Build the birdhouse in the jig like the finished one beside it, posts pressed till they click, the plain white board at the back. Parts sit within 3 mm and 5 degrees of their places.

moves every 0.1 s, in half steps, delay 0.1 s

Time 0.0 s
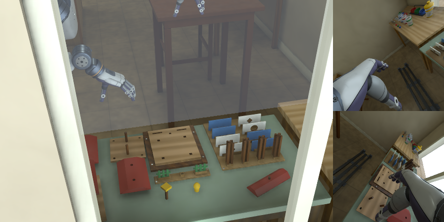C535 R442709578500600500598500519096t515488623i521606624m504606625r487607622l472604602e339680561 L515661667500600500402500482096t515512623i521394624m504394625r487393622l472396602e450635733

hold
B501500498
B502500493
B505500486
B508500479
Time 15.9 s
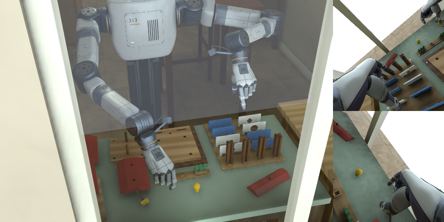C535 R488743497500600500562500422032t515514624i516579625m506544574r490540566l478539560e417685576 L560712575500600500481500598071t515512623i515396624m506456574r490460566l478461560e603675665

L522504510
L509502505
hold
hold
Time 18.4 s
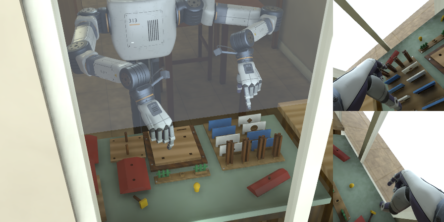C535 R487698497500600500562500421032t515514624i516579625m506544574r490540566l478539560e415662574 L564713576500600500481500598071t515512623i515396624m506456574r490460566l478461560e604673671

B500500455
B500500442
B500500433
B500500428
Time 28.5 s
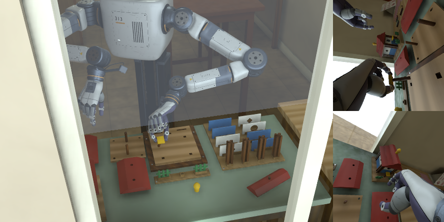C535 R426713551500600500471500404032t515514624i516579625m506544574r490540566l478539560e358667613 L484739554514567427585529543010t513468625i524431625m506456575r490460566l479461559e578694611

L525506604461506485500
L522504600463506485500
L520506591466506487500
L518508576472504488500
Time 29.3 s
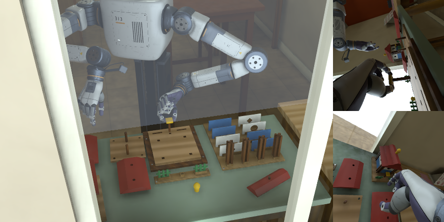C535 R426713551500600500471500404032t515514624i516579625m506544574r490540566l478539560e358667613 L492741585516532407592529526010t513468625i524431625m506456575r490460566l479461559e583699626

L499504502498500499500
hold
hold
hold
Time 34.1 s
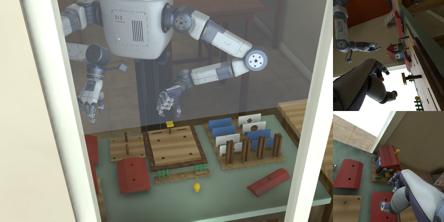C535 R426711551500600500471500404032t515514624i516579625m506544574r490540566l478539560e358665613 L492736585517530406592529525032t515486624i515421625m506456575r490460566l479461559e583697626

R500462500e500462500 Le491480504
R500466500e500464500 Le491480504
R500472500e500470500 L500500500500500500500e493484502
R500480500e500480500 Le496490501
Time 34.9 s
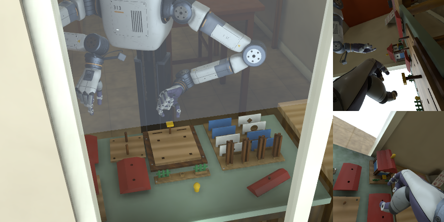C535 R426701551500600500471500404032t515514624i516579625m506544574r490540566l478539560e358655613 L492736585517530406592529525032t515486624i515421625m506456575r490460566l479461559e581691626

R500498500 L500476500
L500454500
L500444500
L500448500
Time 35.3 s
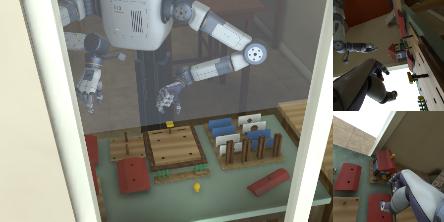C535 R426701551500600500471500404032t515514624i516579625m506544574r490540566l478539560e358655613 L492731585517530406592529525032t515486624i515421625m506456575r490460566l479461559e582689626

L500456500
L500468500
L500482500
L500492500
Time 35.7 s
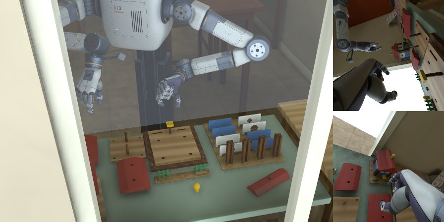C535 R426701551500600500471500404032t515514624i516579625m506544574r490540566l478539560e358655613 L492723585517530406592529525032t515486624i515421625m506456575r490460566l479461559e584685626

hold
hold
hold
B500500505
B500500519
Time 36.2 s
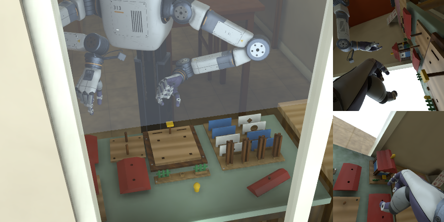C535 R426701551500600500471500404032t515514624i516579625m506544574r490540566l478539560e358655613 L492723585517530406592529525032t515486624i515421625m506456575r490460566l479461559e584685626

B500500537
B500500553
B500500560
B500500558
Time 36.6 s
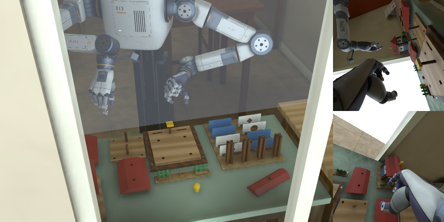C535 R442701548500600500482500402032t515514624i516579625m506544574r490540566l478539560e366655604 L504723590528530409589529536032t515486624i515421625m506456575r490460566l479461559e589685638

B500500548
B500500532
hold
hold
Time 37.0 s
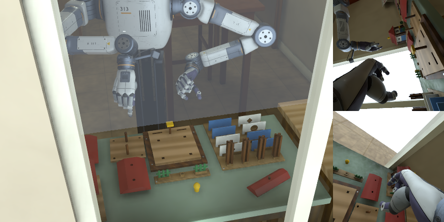C535 R460700547500600500495500400032t515514624i516579625m506544574r490540566l478539560e378655591 L515723596538530413584529547032t515486624i515421625m506456575r490460566l479461559e595685656

hold
hold
hold
hold
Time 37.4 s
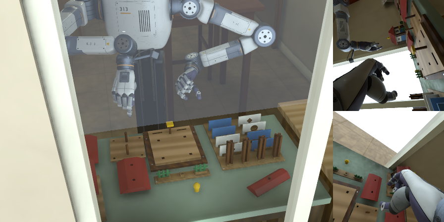C535 R459701547500600500494500400032t515514624i516579625m506544574r490540566l478539560e378655591 L515723595538530412584529546032t515486624i515421625m506456575r490460566l479461559e595685656

L500502500
R498502499e500496500 Le498496499
Re500492500 Le496490501
R500502500e500488500 Le494486500
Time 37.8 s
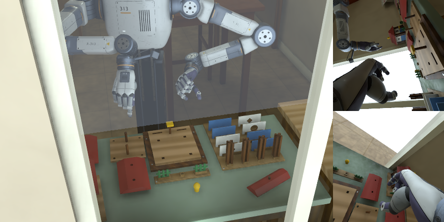C535 R459701547500600500494500400032t515514624i516579625m506544574r490540566l478539560e378655591 L515723595538530412584529546032t515486624i515421625m506456575r490460566l479461559e594685656

Re500486500 Le493484502
Re502482501 Le491480502
Re501480502 Le491478502
Re501480502 Le489478501
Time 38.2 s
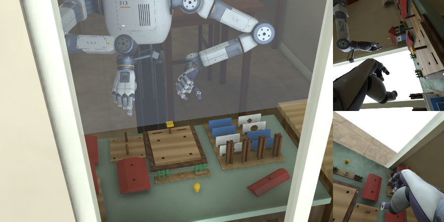C535 R459701547500600500494500400032t515514624i516579625m506544574r490540566l478539560e378652591 L515723595538529412584529546032t515486624i515421625m506456575r490460566l479461559e593682657

Re501480502 Le489478501
R500500500e501478502 L500500500e489478501
Re501482502 Le492480500
R500500500e501486502 Le492484500
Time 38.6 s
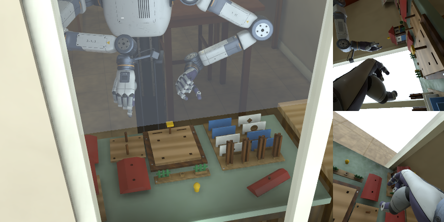C535 R459701547500600500494500400032t515514624i516579625m506544574r490540566l478539560e379648592 L515723595538529412584529546032t515486624i515421625m506456575r490460566l479461559e591677657

R500498500e499490502 L500498500
Re502492501
hold
hold
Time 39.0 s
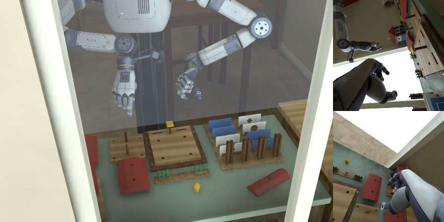C535 R459701547500600500494500400032t515514624i516579625m506544574r490540566l478539560e379646592 L515723595538530412584529546032t515486624i515421625m506456575r490460566l479461559e590675657

L500500500
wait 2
R508514492500498500500t500505500i500491500 L514496485506494508500
R517530482500496500500i500490500 L532492467515488514500
R528548473500492500500t500505500i500495500 L546486453521484522500
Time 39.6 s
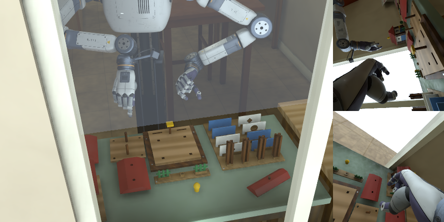C535 R459701546500600499495499400031t515515625i516578625m506544574r490540566l478539560e379646592 L516723595539531413583530548032t515486624i515421625m506456575r490460566l479461559e590674657

R537560465500490500500t500504500i500496500 L552484446524482525500
R543572458500490500500t500504500 L555486445525482528500
R548578453500488500500t500504500e561536496 L555486445527480528500
R551582452500488500500t500504499i500496499e569538498 L557486445525480528500
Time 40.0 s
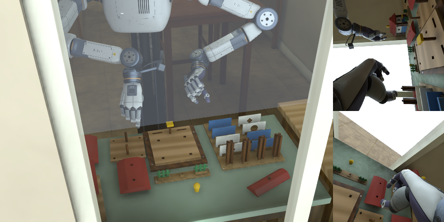C535 R466712540500600500500500400021t515521625i516570626m506544574r490540566l478539560e387652591 L525721585542550424571534561032t515486624i515421625m506456575r490460566l479461559e595664654

R551584452500486500500t500510498i500490498m500500498r500500498l501500498e572538501 L557486443526480526500
R549584451498486499500t499501500i499501500m499500500r500499500l501500500e575540506 L557486443526480526500
R546578453498488499500m500500501r500499500e577546515 L557486443527480528500
R542572460499490498500t500496501m500500501r500500501e573552520 L557486445525480528500
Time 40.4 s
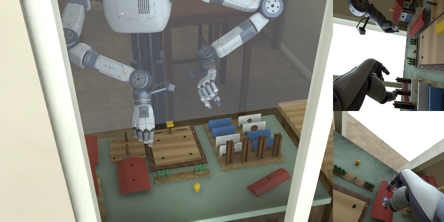C535 R476728530499600501510501400011t515528623i516564624m506544573r490540565l479539559e401659591 L536719575540570441556533576032t515486624i515421625m506456575r490460566l479461559e598653653

R536566466499490498500e573546520 L559486444525480528500
R528554475498492499500 L557488445526480526500
R520544479498494499500 L557488443526480526500
R514536487 L557488443527480528500
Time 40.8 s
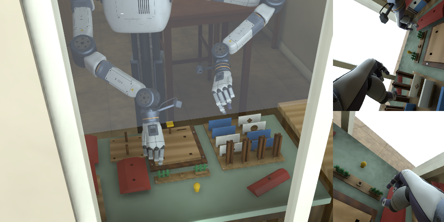C535 R483741523500600501516501401017t515524624i515569625m506544574r490540566l479539560e415667595 L548717565532585459539527588032t515486624i515421625m506456575r490460566l479461559e600644653

R507528491 L559488444527480528500
R503514497 L560488442527480528500
L559490444525480528500
L557490445524480527500
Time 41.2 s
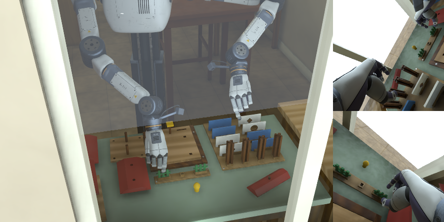C535 R485747522500600500517500402017t515524624i515569625m506544574r490540566l479539560e422670598 L559715554519596479522516596032t515486624i515421625m506456575r490460566l479461559e600642651

L551490450524482525500
L543492458521484520500
L534494468516488517500
L519498483
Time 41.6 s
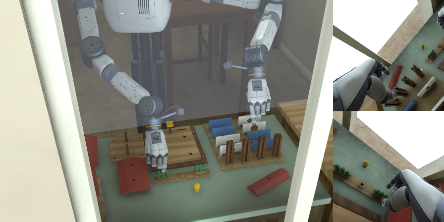C535 R485747522500600500517500402017t515524624i515569625m506544574r490540566l479539560e421670598 L568713545504600496509504600032t515486624i515421625m506456575r490460566l479461559e598645646

L508498494503498503500
hold
L500500500500500500500
L498500499
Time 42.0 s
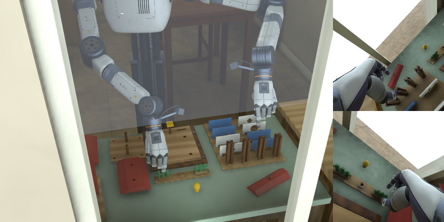C535 R485747522500600500517500402017t515524624i515569625m506544574r490540566l479539560e421670598 L571713543500600500506500600032t515486624i515421625m506456575r490460566l479461559e598647644

hold
R500502500t500505500i500495500
R500514500500498500500
R502524499t500505500i500495500
